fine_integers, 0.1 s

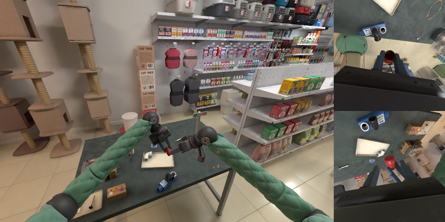R 658 -230 288, 47 52 -71, -50 82 27, 58. L 708 -189 270, -16 -38 -91, 14 -92 36, 27. Camera 152 -31 800, 86 -24 -44, -27 -96 0
65769,-23003,28850,-5306,23888,5778,5796,70825,-18852,26974,27447,1555,-2649,2656

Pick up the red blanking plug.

66310,-22400,28029,-5293,23897,5786,5196,70837,-18837,26947,27447,1552,-2648,0
